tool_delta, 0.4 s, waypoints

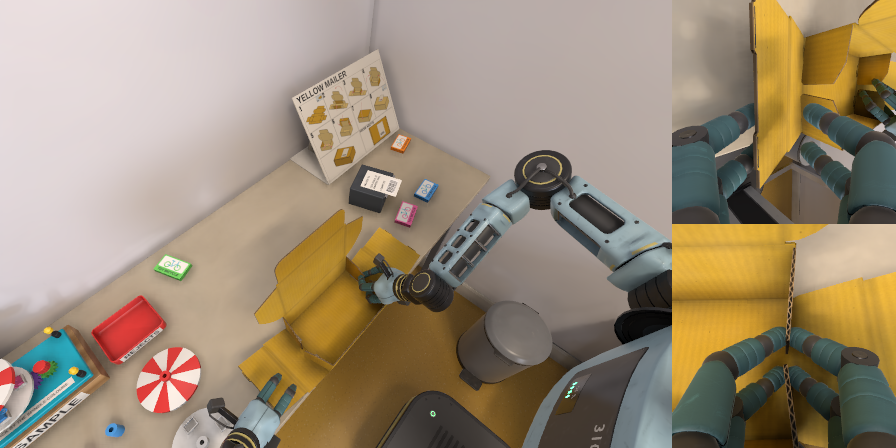R 103 773 383, -49 75 44, 67 0 74, 0, tips 19 -3 130, 19 9 130, -19 8 131, -19 -4 130. L -95 743 119, 28 69 67, 47 -71 53, 29, tips 19 22 131, 19 -23 131, -19 -23 131, -19 23 131. Base. Camera 1595, 2 80 60, 100 -3 0

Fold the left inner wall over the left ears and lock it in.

R497502505500499500501t500519489i499468479m499468478r499530479 L504571501500500500500t500501500i500500500m500500500r500500500 B500500500
